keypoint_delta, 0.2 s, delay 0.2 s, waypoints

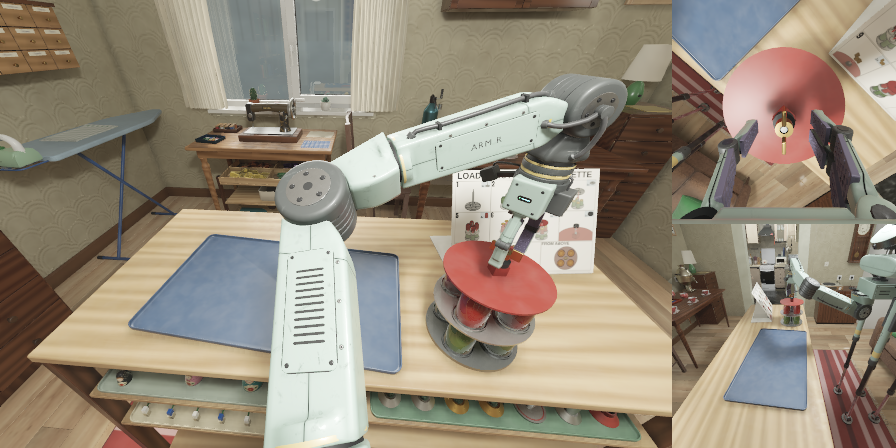R 312 316 375, 0 100 0, 76 0 65, 66. Base. Camera 566, 0 57 82, 100 0 0

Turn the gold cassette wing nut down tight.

R506486535500500500499500501 B499500500
